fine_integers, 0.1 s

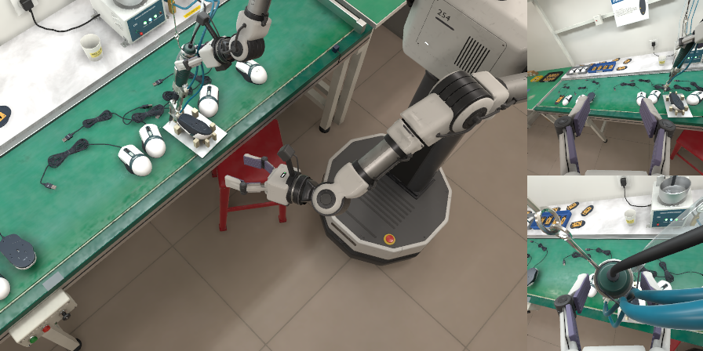R 582 -511 386, 29 -73 -62, -96 -21 -20, 70. L 753 -133 487, 33 -91 -26, -92 -25 -31, 70. Camera 1113 252 1532, -33 -29 -90, -71 70 4
58228,-51092,38637,18870,-16751,10816,7004,75295,-13314,48738,15303,-15027,14885,6984

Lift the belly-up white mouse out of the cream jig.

57611,-49309,40110,18861,-16756,10806,7006,73898,-13100,46130,16047,-13095,12759,6975
